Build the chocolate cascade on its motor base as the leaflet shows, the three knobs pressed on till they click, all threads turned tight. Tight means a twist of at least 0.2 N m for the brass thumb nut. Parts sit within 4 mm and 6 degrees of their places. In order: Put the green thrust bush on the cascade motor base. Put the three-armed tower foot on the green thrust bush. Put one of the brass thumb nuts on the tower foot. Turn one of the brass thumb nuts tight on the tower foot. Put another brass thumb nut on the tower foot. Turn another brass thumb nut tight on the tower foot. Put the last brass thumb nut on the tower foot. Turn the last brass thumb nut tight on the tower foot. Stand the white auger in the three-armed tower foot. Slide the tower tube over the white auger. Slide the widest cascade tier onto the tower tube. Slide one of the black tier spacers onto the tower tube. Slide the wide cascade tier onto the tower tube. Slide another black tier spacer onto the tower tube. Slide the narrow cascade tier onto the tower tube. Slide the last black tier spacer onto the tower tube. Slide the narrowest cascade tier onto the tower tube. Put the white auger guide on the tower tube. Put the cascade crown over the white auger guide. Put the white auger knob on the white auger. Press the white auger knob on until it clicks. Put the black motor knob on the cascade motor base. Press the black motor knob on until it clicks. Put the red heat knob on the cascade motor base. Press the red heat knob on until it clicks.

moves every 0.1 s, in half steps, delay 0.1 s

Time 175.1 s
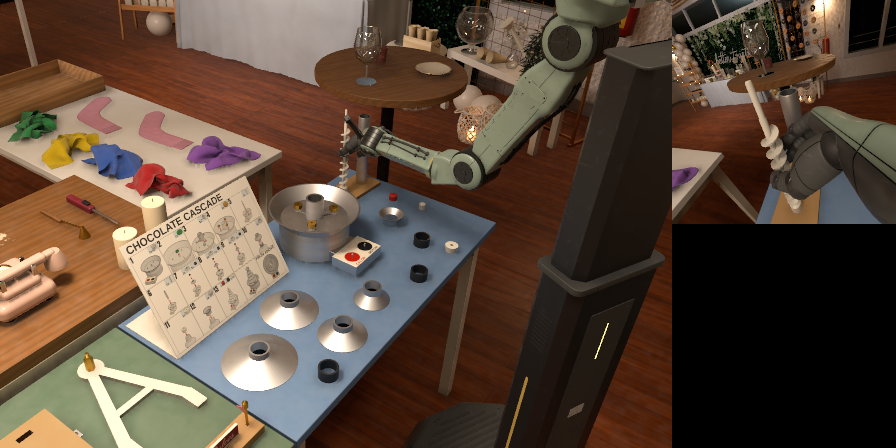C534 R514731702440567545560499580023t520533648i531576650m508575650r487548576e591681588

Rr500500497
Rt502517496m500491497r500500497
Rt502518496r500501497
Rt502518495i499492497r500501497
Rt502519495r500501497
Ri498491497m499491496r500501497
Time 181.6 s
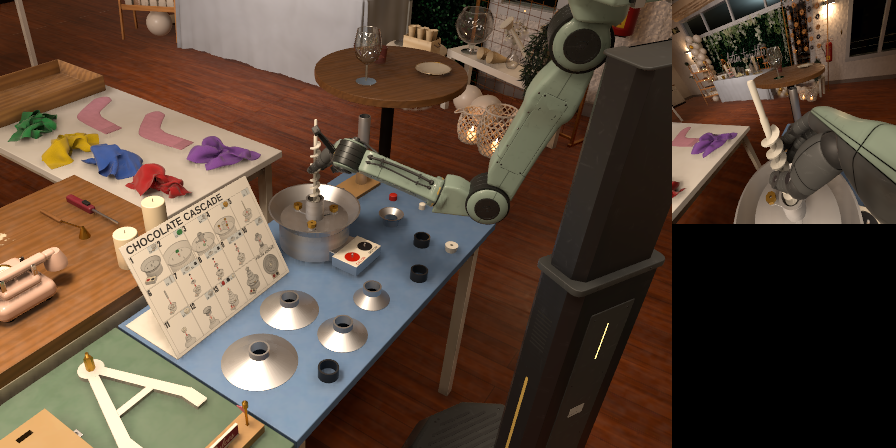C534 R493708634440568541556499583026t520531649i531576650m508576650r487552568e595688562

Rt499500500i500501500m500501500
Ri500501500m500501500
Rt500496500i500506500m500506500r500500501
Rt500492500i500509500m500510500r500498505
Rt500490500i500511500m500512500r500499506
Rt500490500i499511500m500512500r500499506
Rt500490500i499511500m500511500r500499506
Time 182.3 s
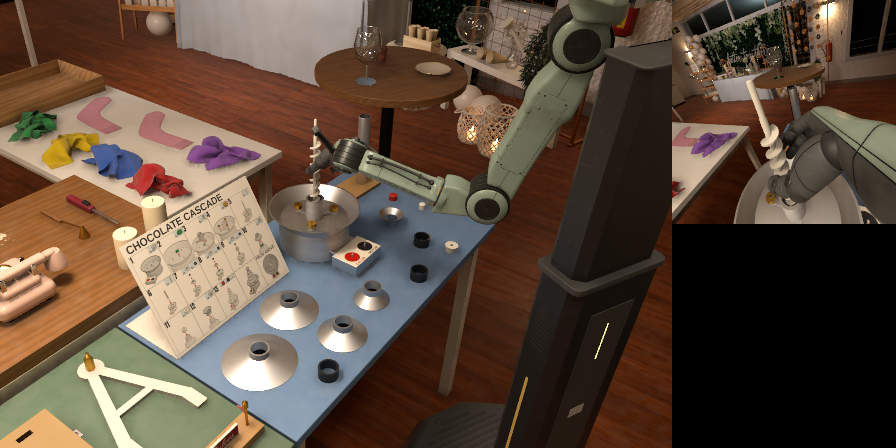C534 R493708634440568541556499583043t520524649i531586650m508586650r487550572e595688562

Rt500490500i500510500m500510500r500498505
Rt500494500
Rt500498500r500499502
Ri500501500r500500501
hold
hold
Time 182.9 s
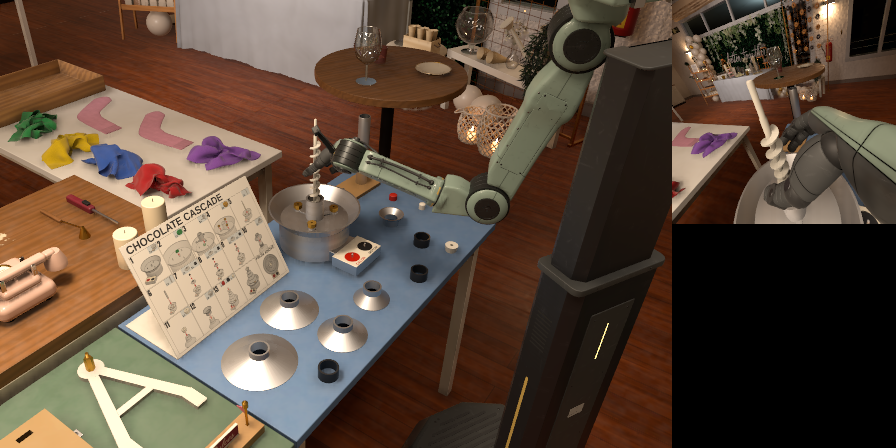C534 R493708634440568541556499583068t520512649i531599650m508599650r487548580e595688562

hold
R505496496
R513486492
R518478488
R522476486
R522478489
R524484492
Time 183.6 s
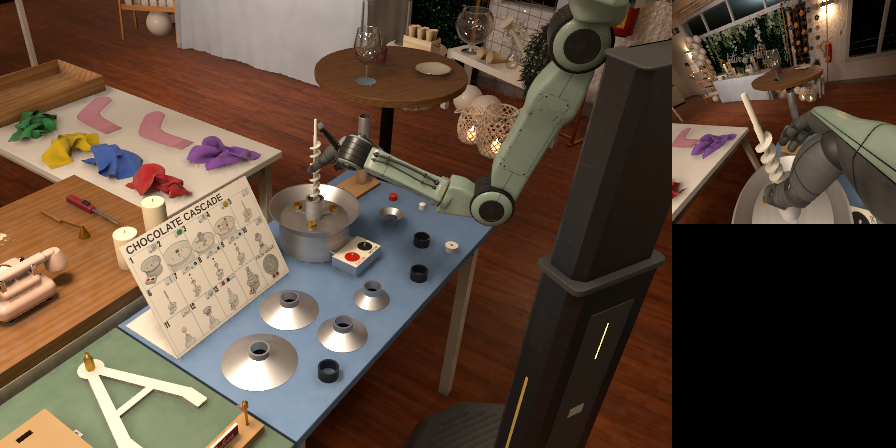C534 R496704631439568541555499583068t520512649i531599650m508599650r487548580e598689561

R533492505
R547504523503498499500
R565514540503496499500
R578518553502496501500
R576522566502496501500
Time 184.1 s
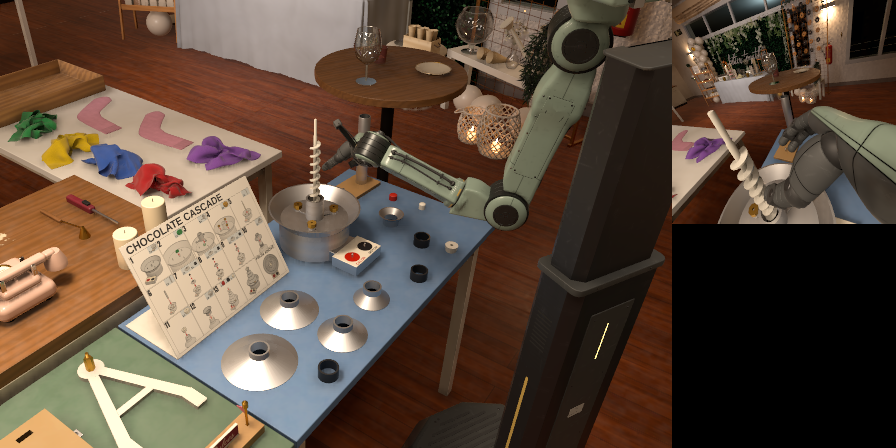C534 R510704636439568541554498584068t520512649i531599650m508599650r487548580e611691559

R565528578502496501500
R551528588
R538528594500498500500
R533526597499498497500
R532524599499498497500
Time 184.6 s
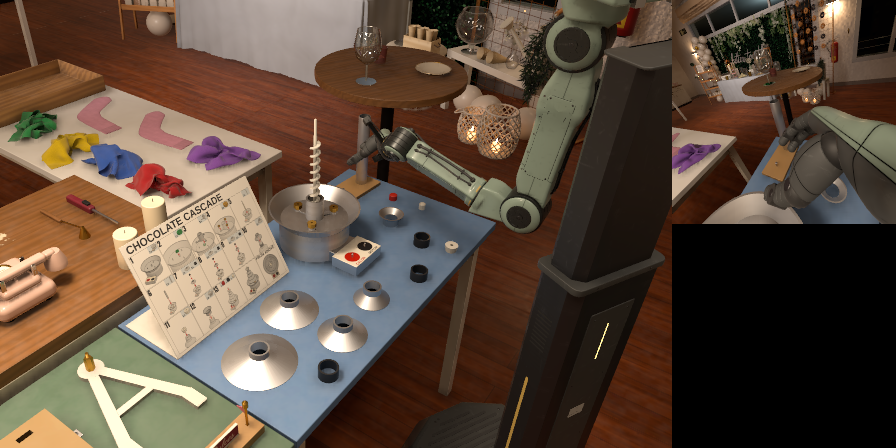C534 R524711659437568538550498587068t520513649i531599650m508599650r487548580e615692560

R531522601500498500500
R532524602500498500500
R532522602498498499500
R533520600498498499500
R533520600500498500500
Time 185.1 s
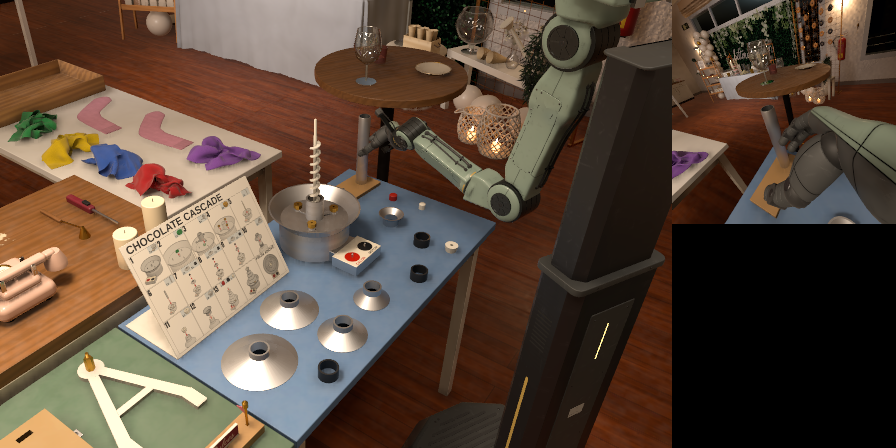C534 R533718687436569535547499588068t520513649i531599650m508599650r487548580e610690572

R532522602500498500500
R530522595499498497500
R524520586499498497500
R513516567
R501512544
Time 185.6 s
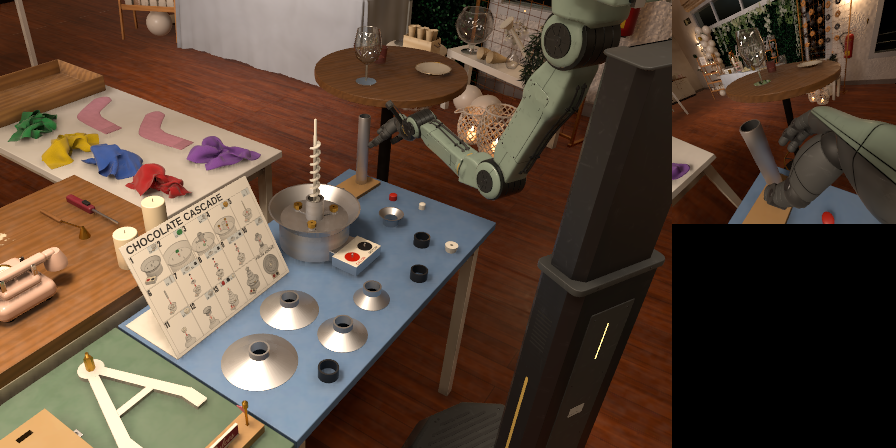C534 R541724712435569532544500590068t520513649i531599650m508599650r487548580e605685589

R496508524
R494502508
hold
hold
hold
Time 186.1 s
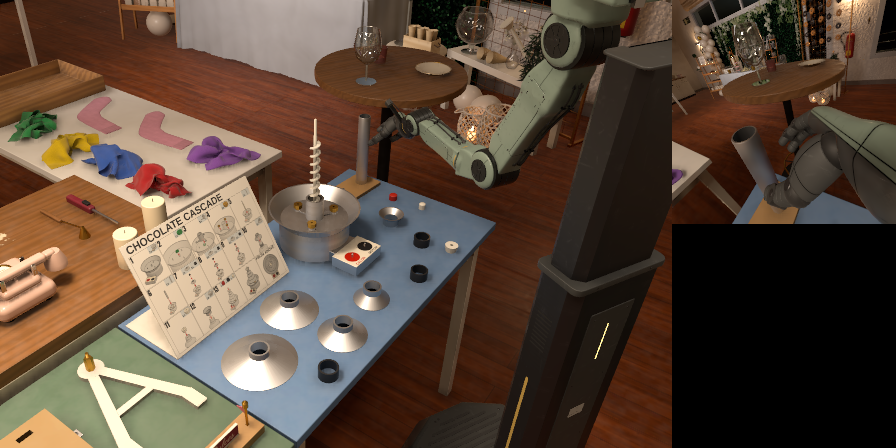C534 R540725716436569532545499590068t520513649i531599650m508599650r487548580e604683592

R488508507t500503500i500497500m500496500
R475514512t500505500i500495500m500495500
R466518518i500495500m500495500
R463520518t500504500i500495500m500495500
R467516516t500504500i500495500m500495500
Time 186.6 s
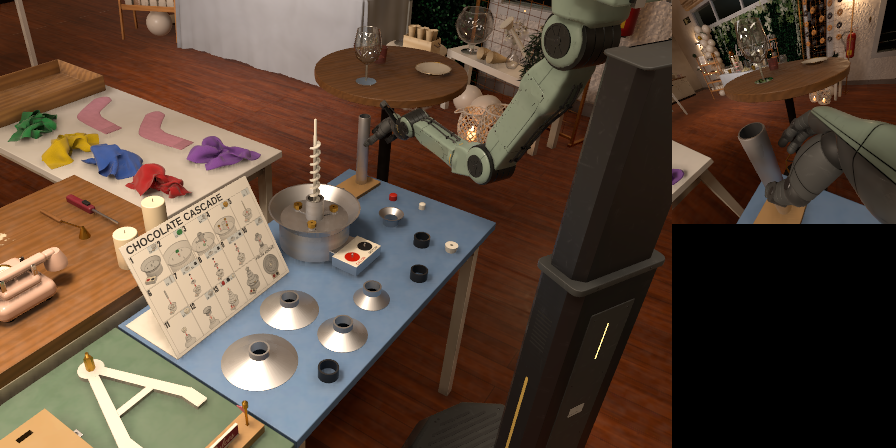C534 R535728719436569532545499590058t520517649i531594650m508594650r487548580e600680597

R476512510t500504500i500494500m500495500
R489506505t500504500i500494500m500495500
Rt500504500i500494500m500495500
R500500500t500504500i500494500m500495500
Rt500505500i500494500m500495500
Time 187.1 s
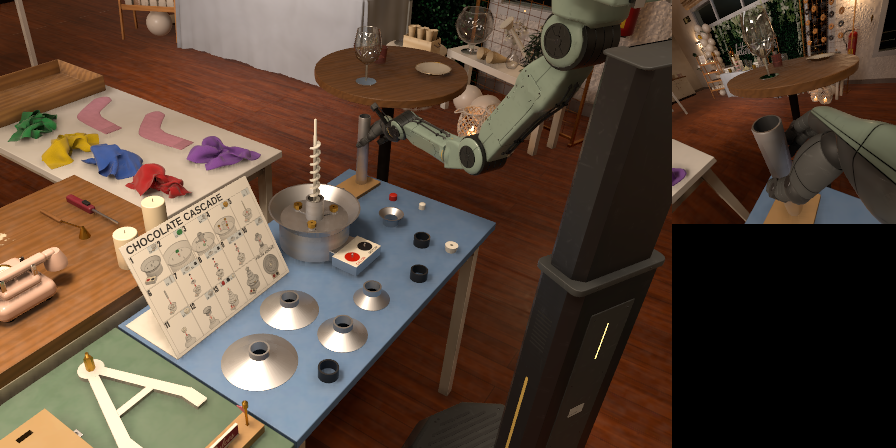C534 R531731721436569532545499589044t520523649i531585650m508586650r487548580e597678600

Rt500505500i500494500m500495500
Rt499505500i500494500m500495500
Rt499500500i500499500m500495500
Rt500506499i499496499m500498499
Rt501516497i499492498m500495498r500500497
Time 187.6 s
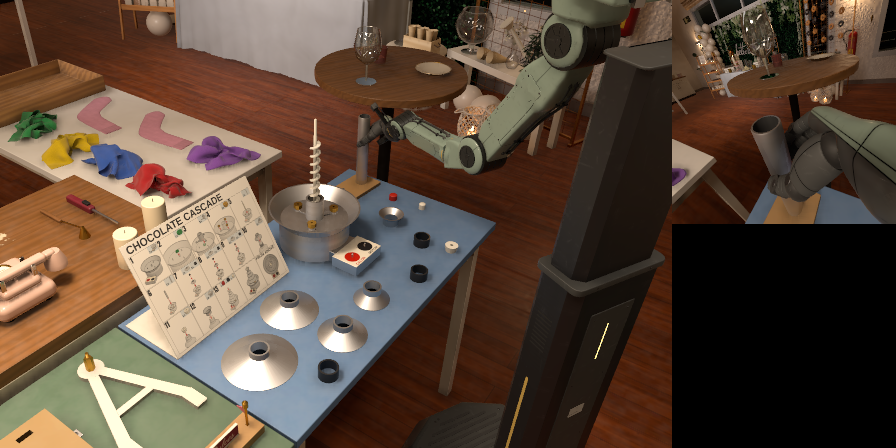C534 R530731721436569532545499589036t519525649i531580651m508580650r487548580e597678600

Rt502526493i498488496m500491496r500500496
Rt502527492i498487496m499489495
Rt502527493i498485496m499487496r500500497
R500498500m499487496r500500497
R500488500r500500497
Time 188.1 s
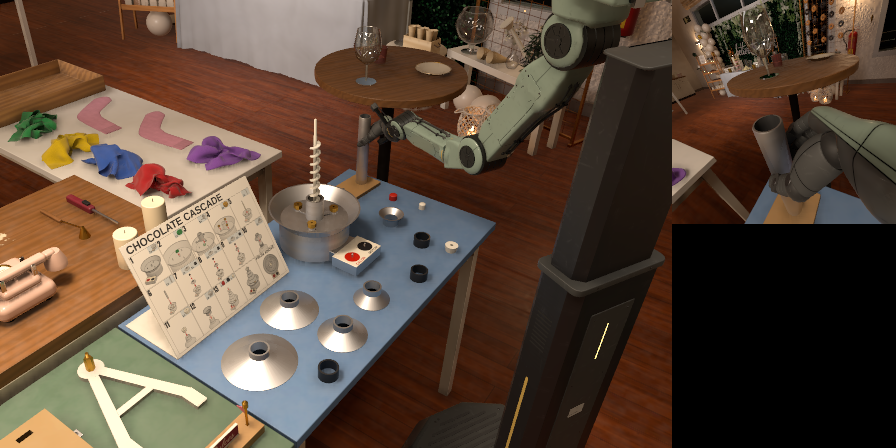C534 R530731721436570532545499589032t519528649i531579650m508580650r487548574e597678600

R500474500r500501497
R500466500r500501497
R500464500
R500466500r500501497
R500466500499498502500
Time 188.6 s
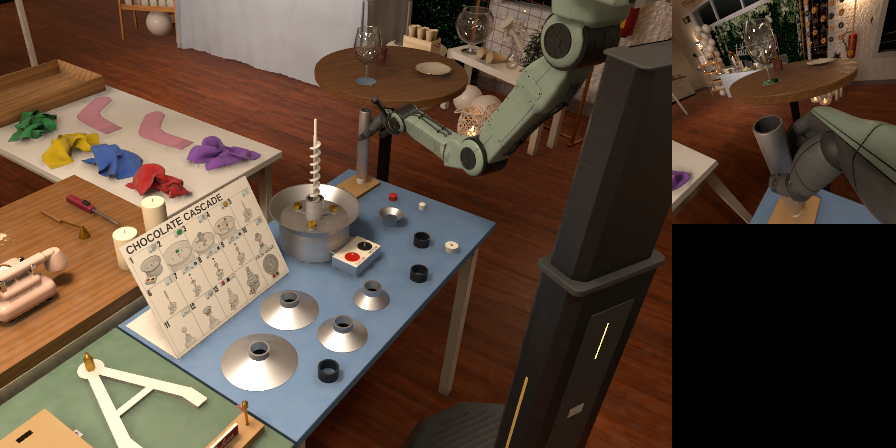C534 R530723721436570532545499589032t519528649i531579650m507579650r487550570e598679599

R500468500
R500468500t504527493r500502499
R495464487500496500500
R488458472500492500500
R479446457501488498500
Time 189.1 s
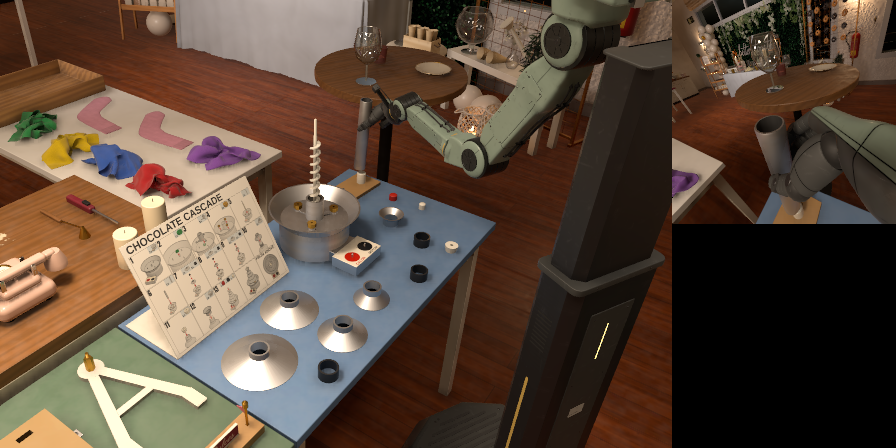C534 R529714718435570530542500591032t519528649i531579650m507579650r487552568e599680597

R471434444501484498500
R468426437500480500500
R469424435500480500500
R469420435500478500500
R469422435499478502500
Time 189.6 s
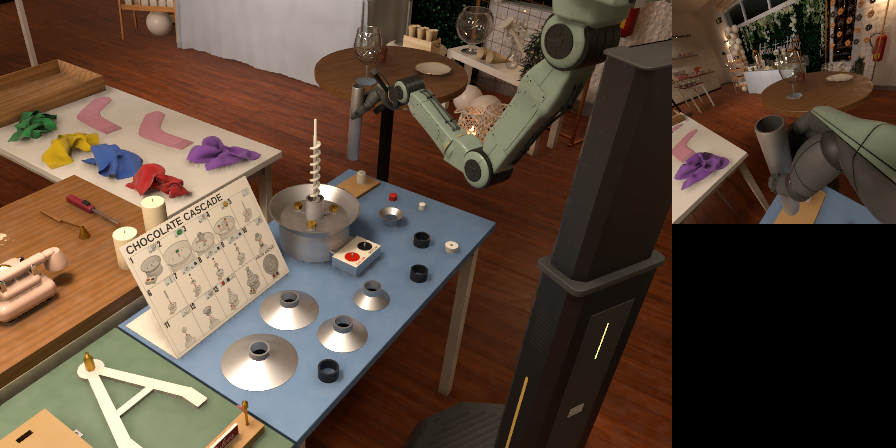C534 R522696703432570521528499596032t520528649i531579650m507579650r487552568e599682592

R468420437499478502500
R470418438500476500500
R471416439502476501500
R471416439502476501500
R473416440499474502500
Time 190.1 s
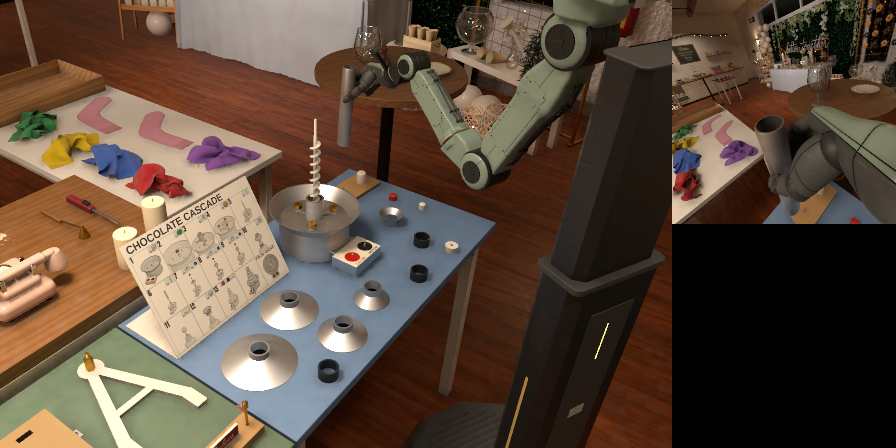C534 R513672683428570505505498600032t520528649i531579650m507579650r487552568e597682591

R473416440499472502500
R475414441500472500500
R475414441500472500500
R475414441499470502500
R474414439499468502500
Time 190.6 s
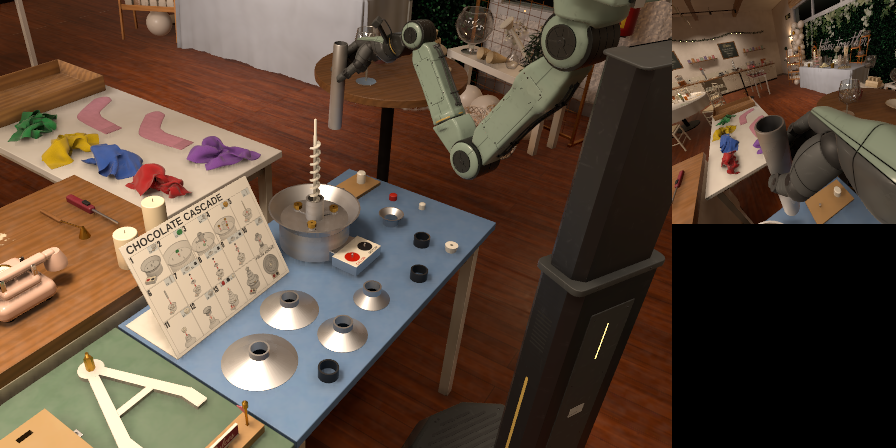C534 R506652668429569489483498598032t520528649i531579650m507579650r487552568e592678596

R473418436499468502500
R470422434499470502500
R466428429498470499500
R463438426498472499500
R464454429498476499500
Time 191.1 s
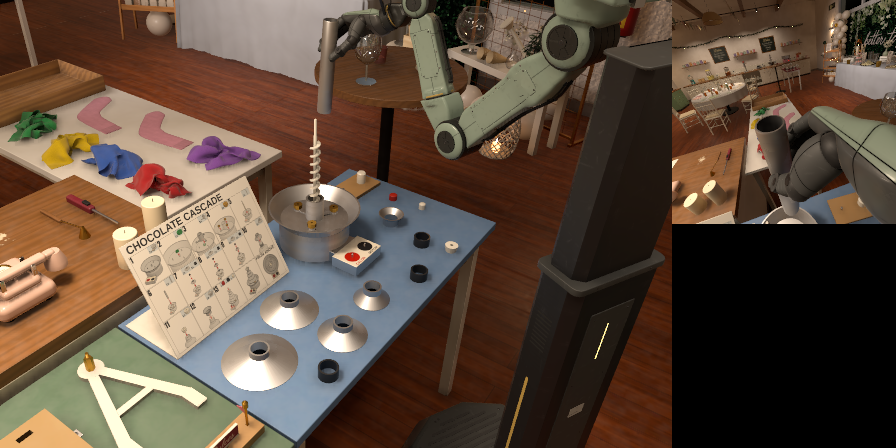C534 R497630646435569468454498589032t520528649i531579650m507579650r487552568e580668606

R468472437497478498500
R477496455498486499500
R487518477498492499500
R497538491
R501554498
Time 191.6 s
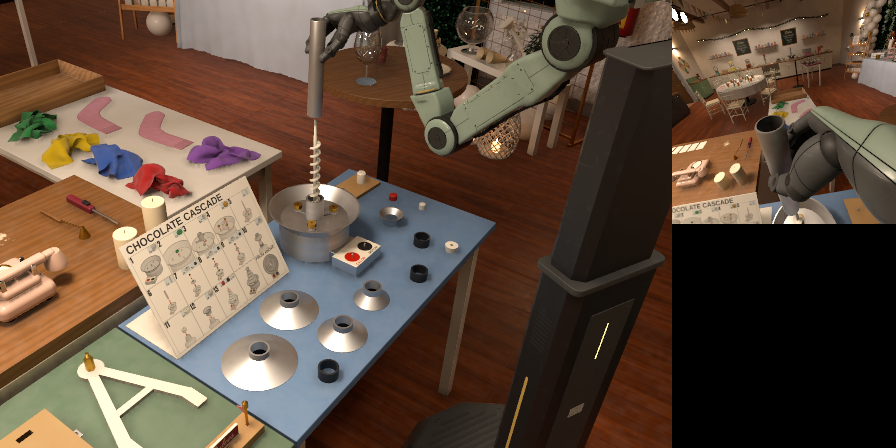C534 R492631635441570460444500583032t520528649i531579650m507579650r487552568e577668603

R502560501499500502500
R500558500
R501550498
R501540498
R502522501
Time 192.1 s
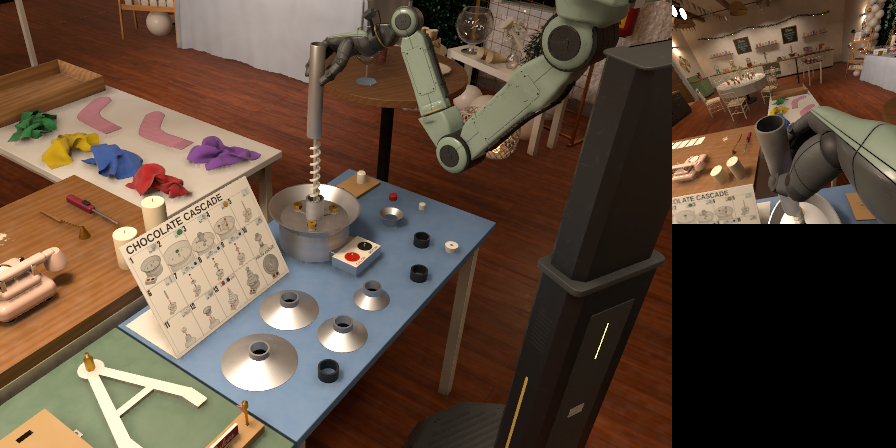C534 R492646635440569460444500583032t520528649i531579650m507579650r487552568e584675595

hold
hold
hold
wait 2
R499500497503500499500
R499504497505500496500
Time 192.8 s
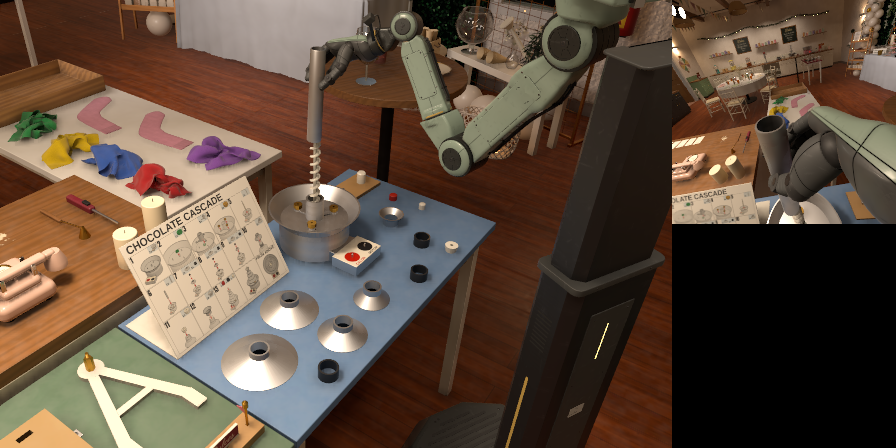C534 R492647636440569460444500583032t520528649i531579650m507579650r487552568e584676595

R498508499506500495500
R497508498505500496500
R498508499
R500508500
R502508501
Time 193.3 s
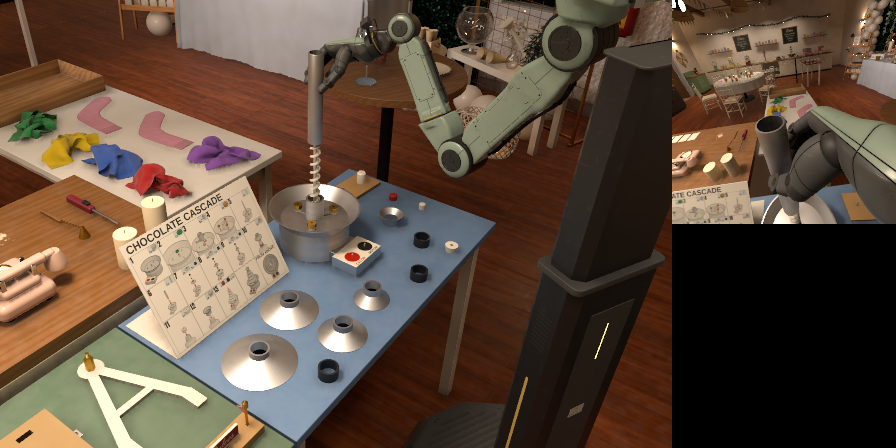C534 R491649635442573463444498583032t520528649i531579650m507579650r487552568e584676593

R503508499
R503506499
hold
R500498500
hold
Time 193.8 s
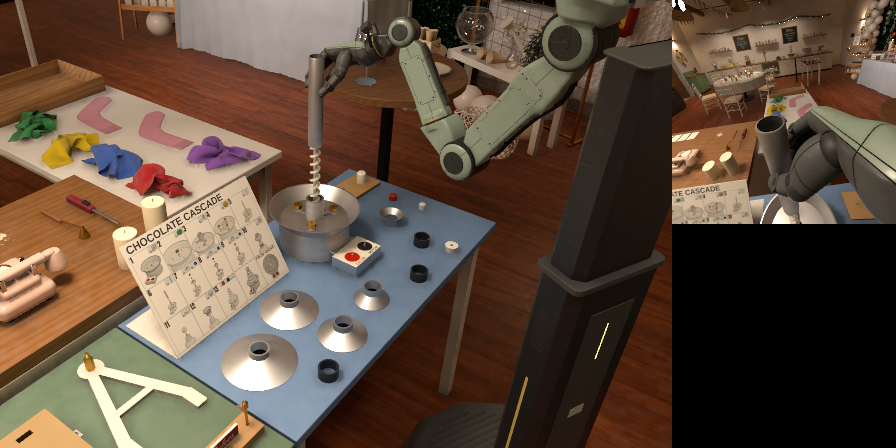C534 R492651635442573463444498583032t520528649i531579650m507579650r487552568e585677593

Rt502527492m500489495
R500510500
R500528500
R503548499
R503562499
R502568501
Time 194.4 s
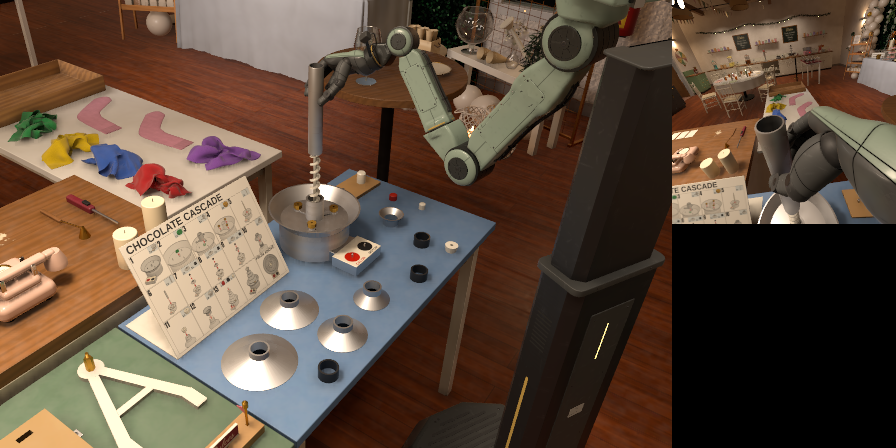C534 R492661635443573463444498583032t519528649i531579650m507579650r487552568e589681588

R500570500
R500570500
R503570499
R503568499
R502568501
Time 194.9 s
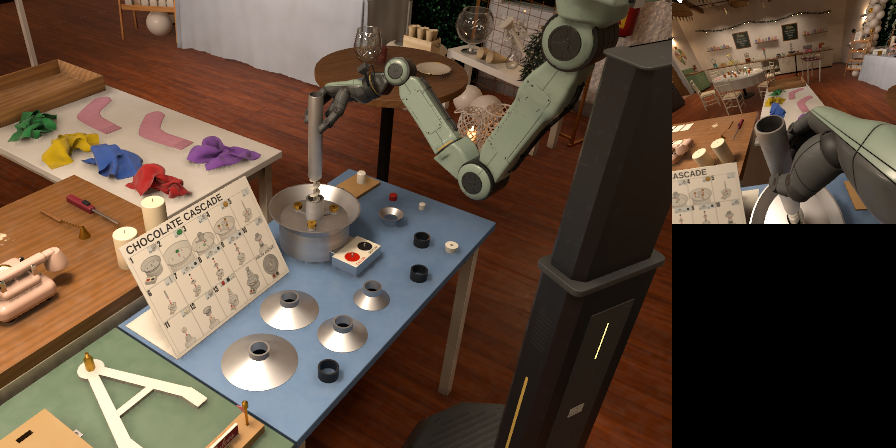C534 R492680635443573462444498583032t519528649i531579650m507579650r487552568e597685581

R502562501
R502550501
R500530500
R500510500
R501502498
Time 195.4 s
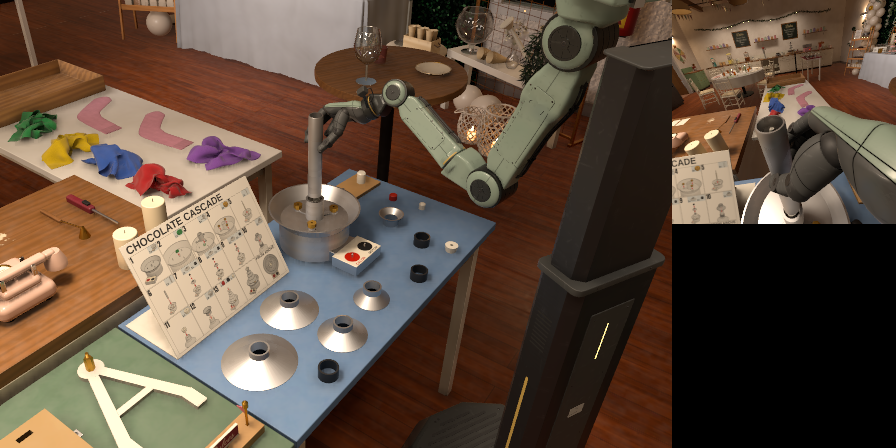C534 R492692636442573463444498583031t519528649i531579650m507579650r487552568e600687577

R503498499501500498500
hold
hold
R500502500498500499500
R500506500
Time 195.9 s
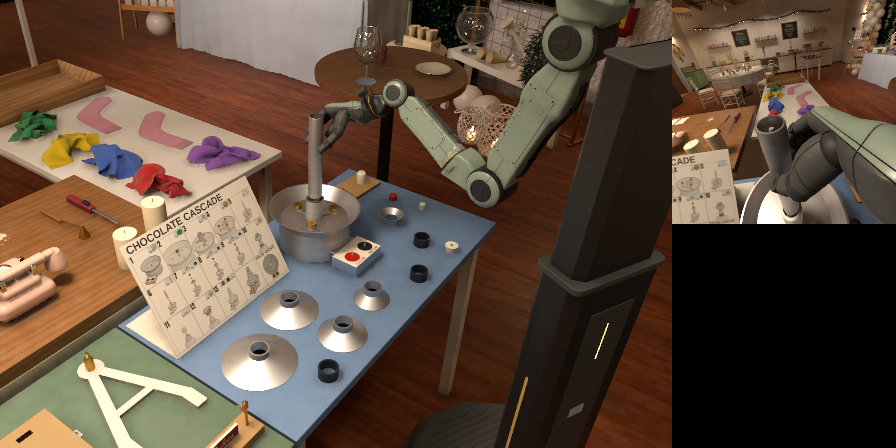C534 R492692635443573463444499583031t519528649i531579650m507579650r487552568e600687577

R500508500498500499500t504527493i497485495
R500508500
R500506500
R501508498
R503508499
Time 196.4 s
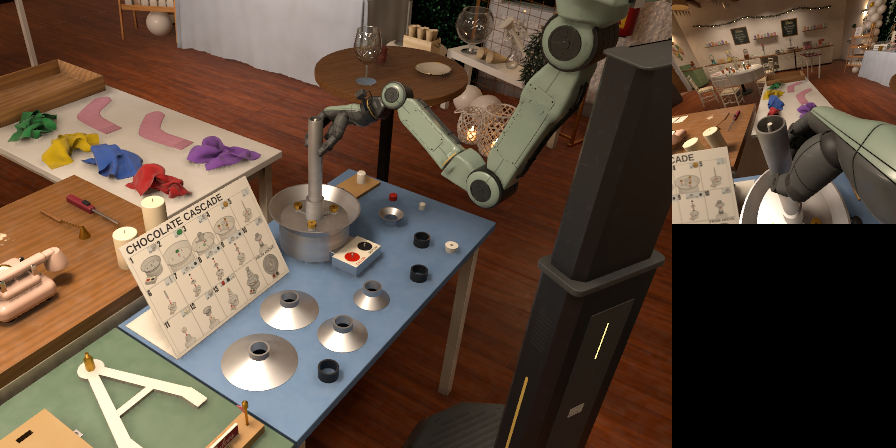C534 R492695635444573462444500583032t520528649i530578650m507579649r487552568e600687577

R502508501
R500504500
hold
hold
hold
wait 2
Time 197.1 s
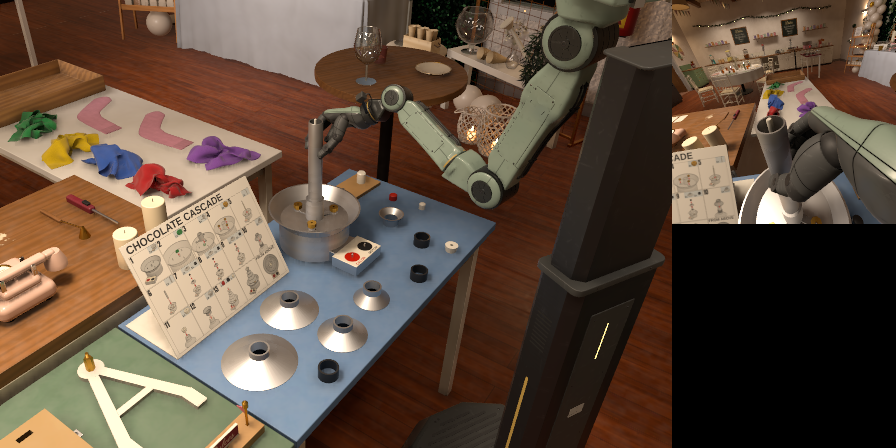C534 R492696635444573462444500583032t520528649i530578650m507579649r487552568e601687577

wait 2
R501514498498500499500
R501532498
R501536498
R502532501
R502524501
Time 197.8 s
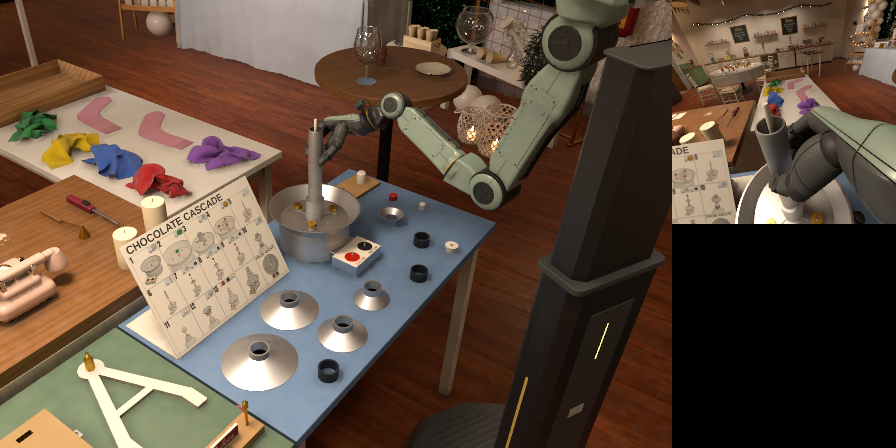C534 R492703635444573462444500583032t519528649i530578650m507579649r487552568e602688575

R503516499
R501506498
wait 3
Rt501514497i499493498m500494498
Rt501500500i500499500m500499500
Rt500499500i500501500m500501500
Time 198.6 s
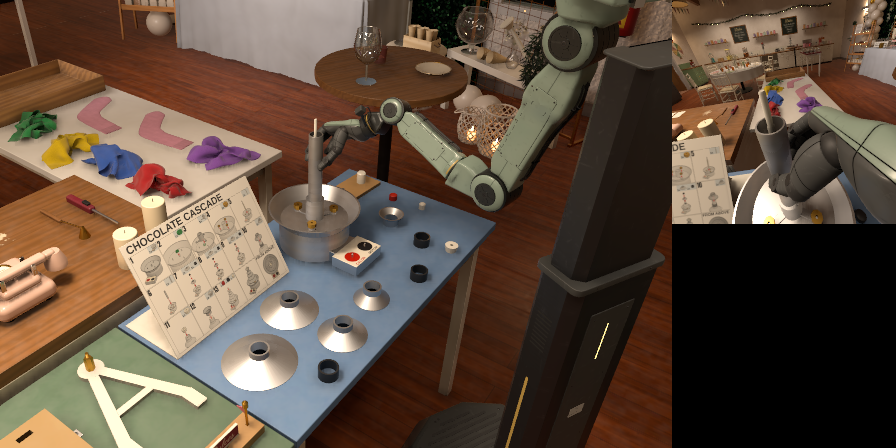C534 R492705635444573462444500583032t519528649i530578650m507579649r487552568e602688575

hold
Rt500500499i500501500m500501500
Ri500501500m500501500
Rt500496500i500505500m500505500r500500501
Rt500493500i500511499m500510500r500498505
Rt500493500i500512499m500511500r500497508
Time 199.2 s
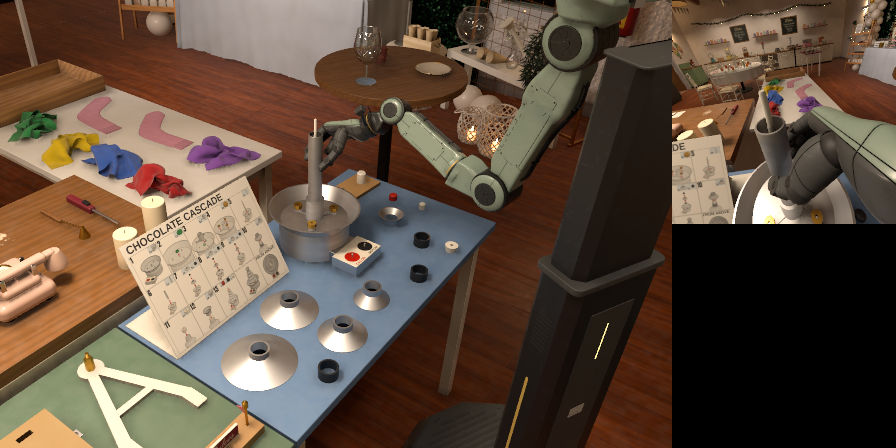C534 R492705635444573462444501583045t519522649i530586650m507586650r487551569e602688575

Rt500497500i500507500m501507500r500497508
Rr500499506
hold
Rr500500502
hold
R505496503
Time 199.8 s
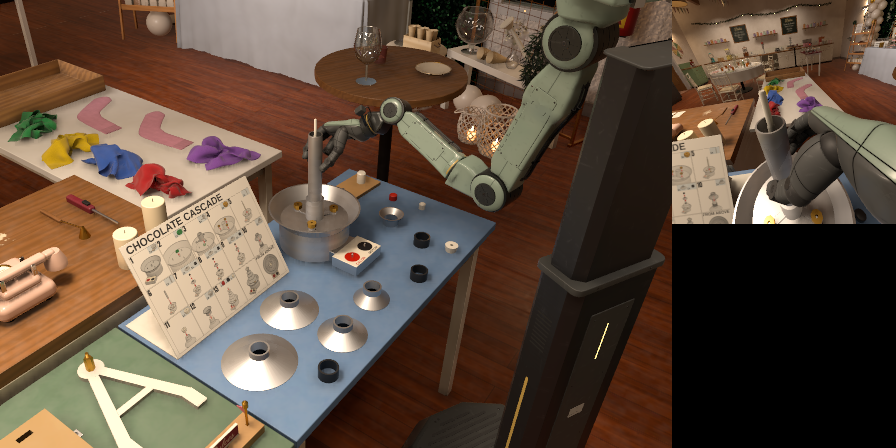C534 R492705635444573462444501583055t519519649i530593650m508593650r487549579e602688575

R512486508r500500501
R517478511
R518476512
R517478511
R517478511
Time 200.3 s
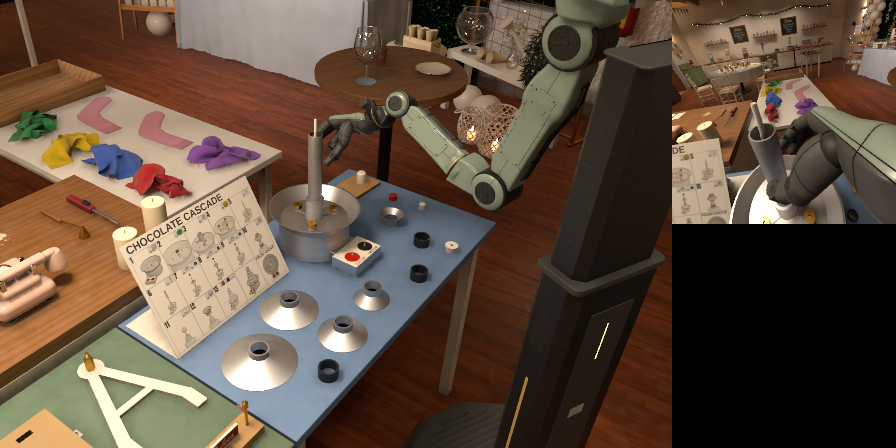C534 R495701638444573462444500583055t519519649i530593650m508593650r487549580e603688576

R512484508
hold
R502498501
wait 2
Ri500502500m500499500
Rt500493502i498510502m499489496
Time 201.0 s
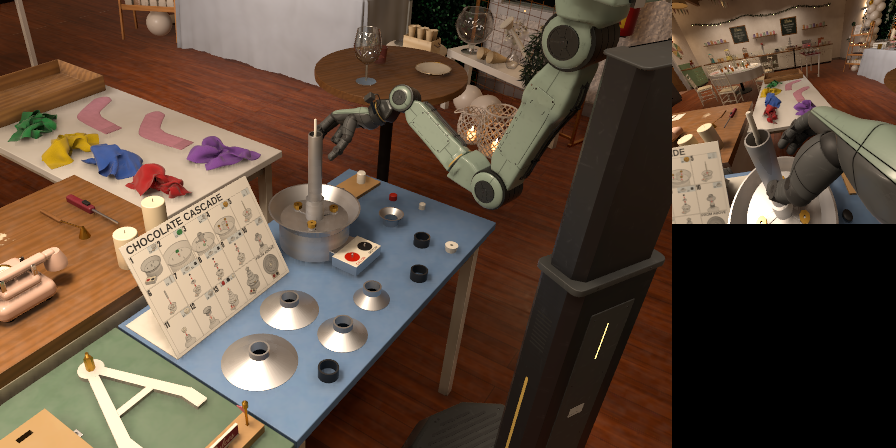C534 R498698639444573462444501583055t519519649i530593650m508593650r487549580e603688577

Rt500481502i494520502m498470476
Rt501474500i492526499m499463453
Rt501477497i493519497m500476454
Ri495511497m501490471
Rm501499487
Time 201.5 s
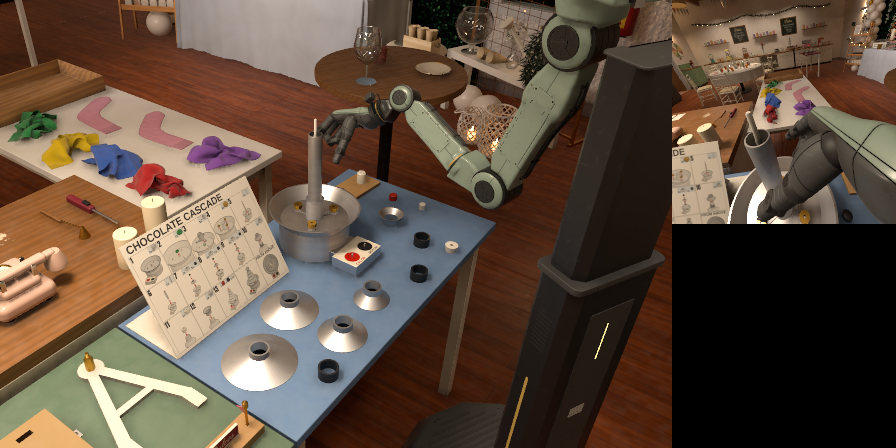C534 R498698639444573462444501583080t520489648i521623649m507553597r487549580e603688577

Rm501499493
hold
hold
Rm500500499
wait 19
R517504492499502502500t500506501i500498501
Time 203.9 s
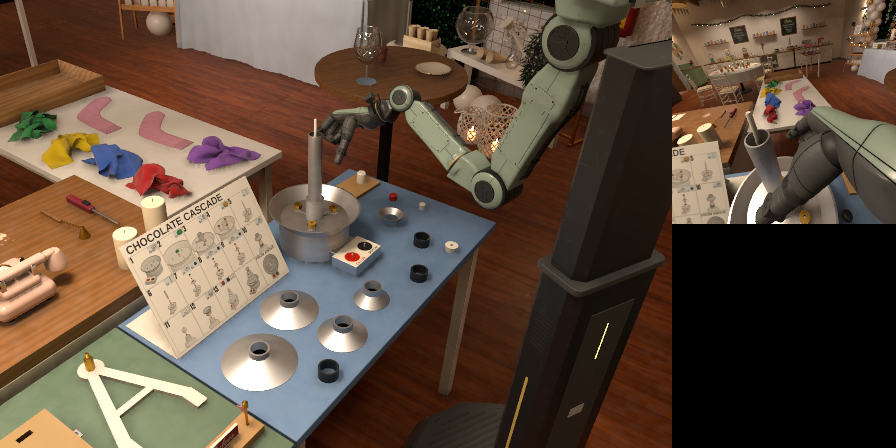C534 R498698639444573462444501583082t520487648i520624649m508553590r487549580e603688577

R540510481499506502500t500509501i500495501
R558522462500508500500t500511501i500491501
R564530442500508500500t499510500i499490500
R553538422499506502500t499510500i499490500
R530544409499504502500t500504500i500496500
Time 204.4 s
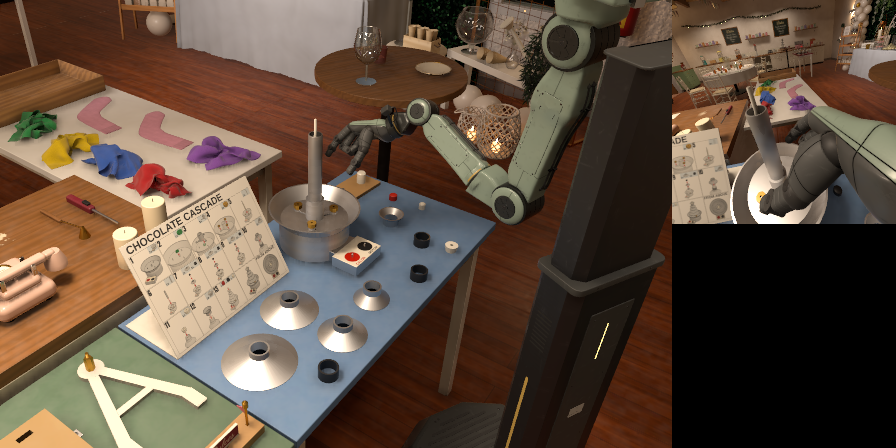C534 R511704627441573465450500586059t519503649i519611650m508553590r487549580e617692561

R505546404500502500500t500504500i500495500
R484544402t500502500i500498500
R469542404t500510500i500491500m500500498r500500498
R462540406499498502500t500501500i500498500m499500500r500499500
R457538407t500505500i500494500m500500499r500500499
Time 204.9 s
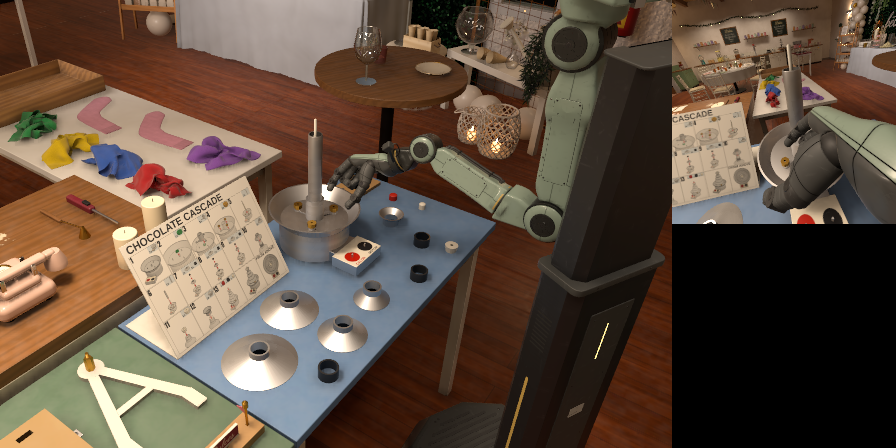C534 R507716600440573466450500587048t519511649i519602650m508553589r487548579e630692550

R454538408499496502500t500497500i500502500m500500501r500500501
R451538409
R450538410
R447536411500496500500
R447536411
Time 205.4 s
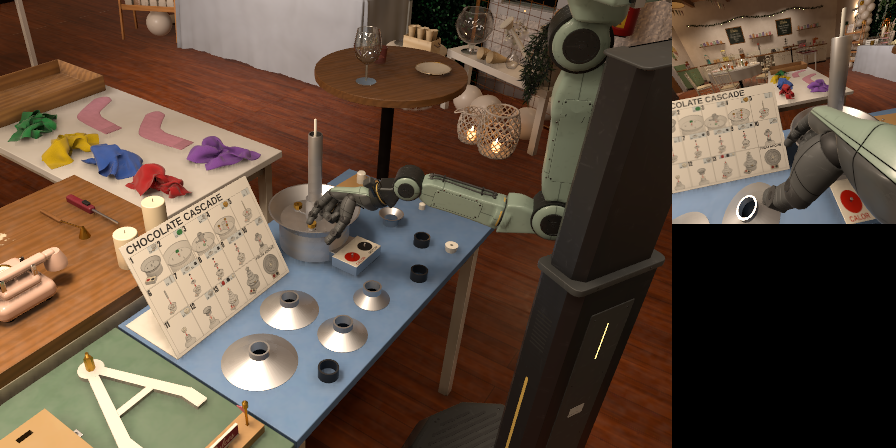C534 R493727575441573465448499586051t520508649i519604650m508553589r487548580e630692553

R449536412497496501500
R450538410497496501500
R453538410
R454538408500498500500
R455540409
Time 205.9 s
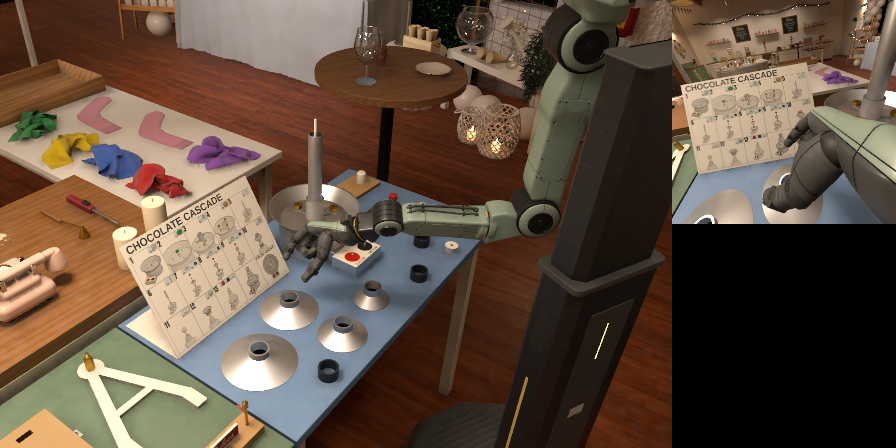C534 R481736552441572463447500585051t520508649i519604650m508553590r487548580e621692555

R458542409500498500500
R461542408
R464540408497498501500
R468540413
R473538423500498500500
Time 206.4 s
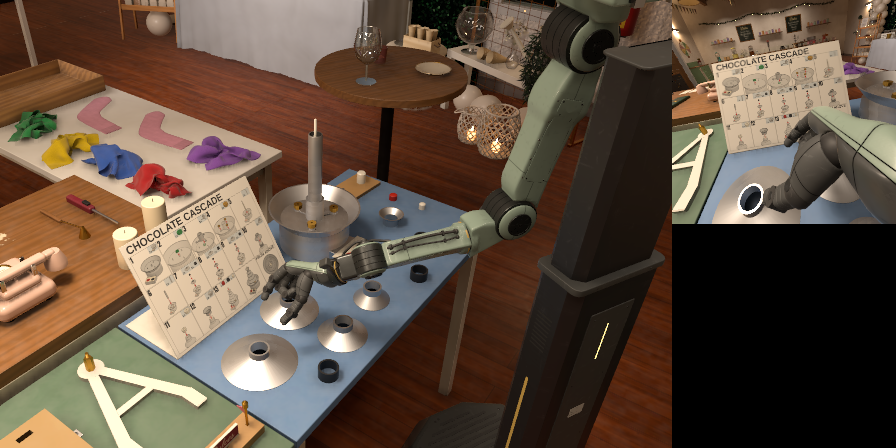C534 R469749525441571462446500584051t520508649i519604650m508553590r487548580e601690548

R481528443
R489520466
R496512485
hold
hold
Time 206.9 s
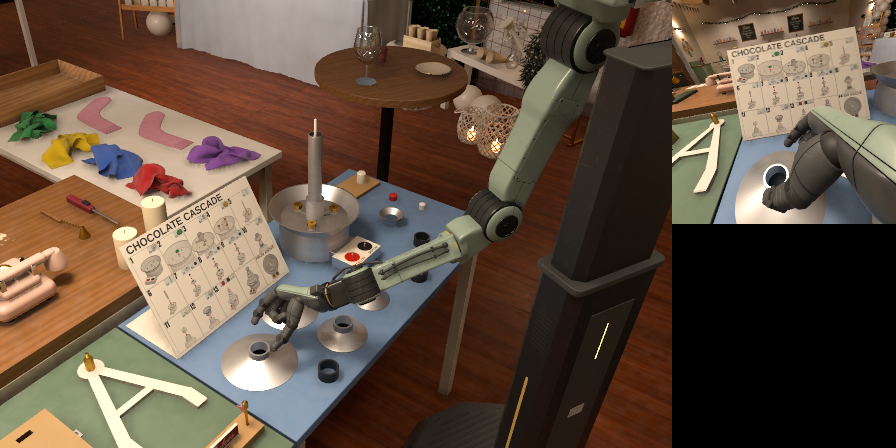C534 R466754516441572462445499584051t520508649i519604650m508553590r487548580e594688544

hold
R497514498t500501500i500499500
R492528494498498499500t500504500i500496500
R490536490
R490540493t500504500i500496500
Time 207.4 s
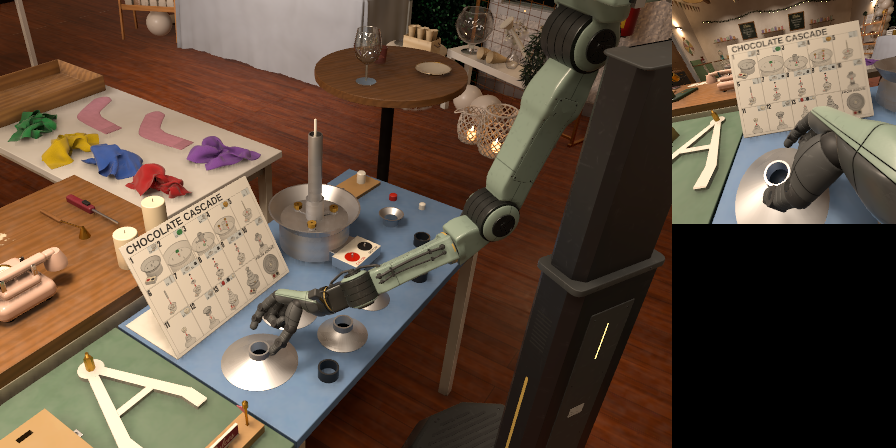C534 R465758515442572461444500583048t519510649i519602650m508553590r487548580e592687543

R490536493t500504500i500495500
R492528494
Rt500504500i500495500
R498502499t500504500i500495500
Rt500504500i500495500
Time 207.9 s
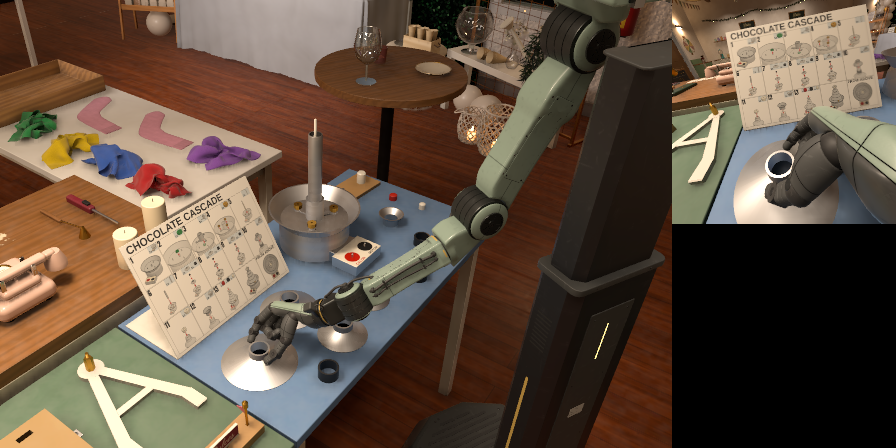C534 R463765513442571461444500583039t519516649i519595650m508553590r487548580e585684540

Rt500504500i500495500
Rt500504500i500495500
Rt500504500i500494500
Rt500504500i500494500
Rt500504500i500494500
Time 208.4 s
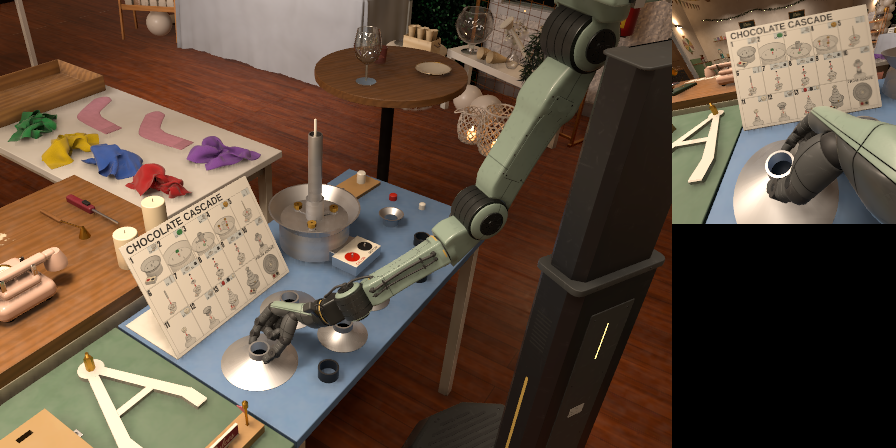C534 R463765513442572461444500583029t519521649i520588650m508553589r487548580e584684540

Ri500495499
Rt501514498i502486497m500500497r500500497
Rt502523495i503477494m500500496r500500496
Rt502526494i504475493
R502498501t502527493i504473492m500500496r500500496
R503486502m500500496
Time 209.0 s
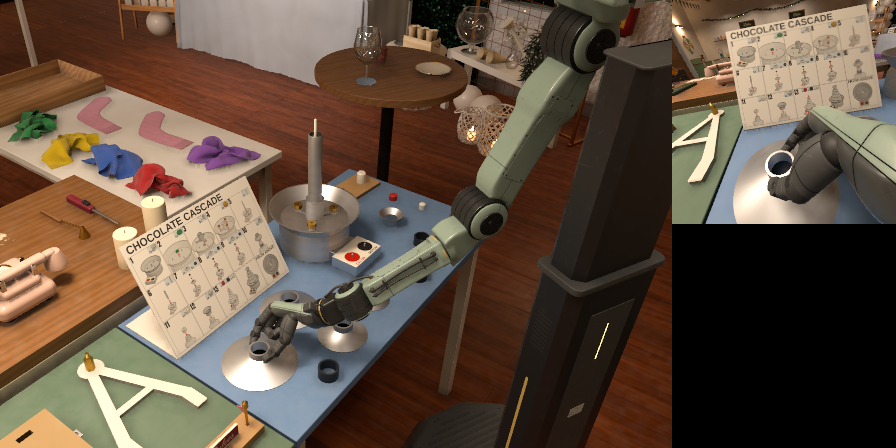C534 R463765513442572461444500583026t519524649i520585650m508553586r487548576e584684540

R503472507m500500496r500500497
R506456523500500500500m500500496r500501497
R512446542
R517436557t503526494m500500496r500501497
R517428565
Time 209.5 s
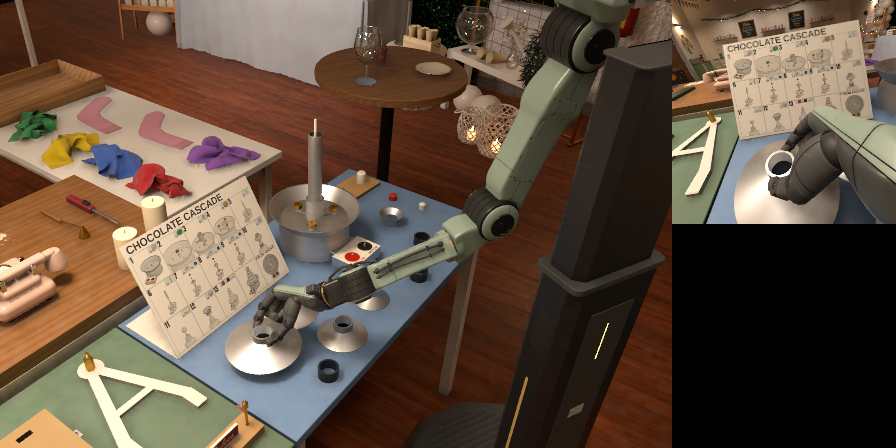C534 R465755520443572461444500583026t519524649i520585650m508553579r487549571e593687544

R517424567m500501497r500501497
R518420570
R516418572
R516416572r499501499
R516416569
